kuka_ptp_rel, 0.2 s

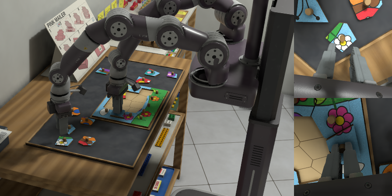R joints -40 55 32 58 0 35 44, 424 118 41, 0 0 -100, 6 100 0, 10. L joints 20 69 0 71 0 40 25, 543 366 76, 1 0 -100, -71 71 0, 28. Torso joints 760. Base. Camera -156 1605 1041, 25 -82 -51, -95 -32 4

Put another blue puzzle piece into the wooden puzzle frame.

R: PTP_REL {A1 0.14, A2 0.39, A3 -0.13, A4 -0.28, A5 0.01, A6 0.04, A7 -0.15}
R: GRIP(0.0)
L: PTP_REL {A1 -0.18, A2 1.32, A3 0.21, A4 -0.89, A5 0.00, A6 -0.63, A7 0.18}
